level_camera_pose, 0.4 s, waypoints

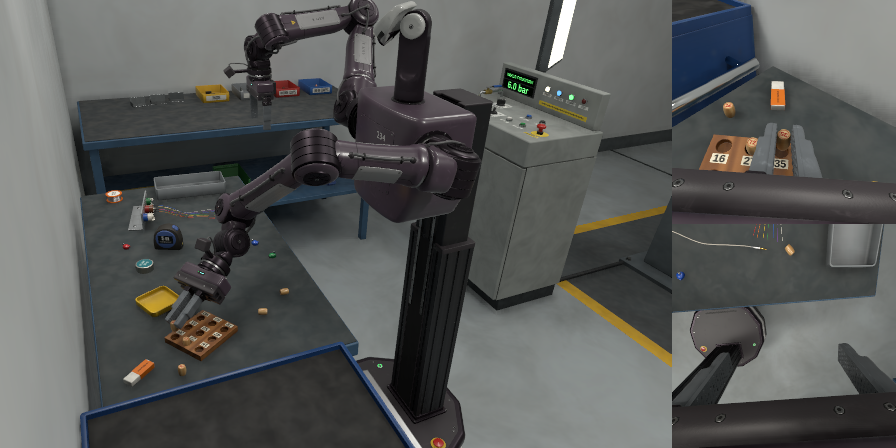R -202 498 1543, 0 100 0, -43 0 90, 110. L -300 721 878, -45 46 -77, -86 0 50, 15. Base. Camera 775, 2 48 88, 100 -5 0
R449625636500600500457500590110 L425680469455546423414500550015 B500500500

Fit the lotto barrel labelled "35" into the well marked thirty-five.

L425682469455545423413500550000
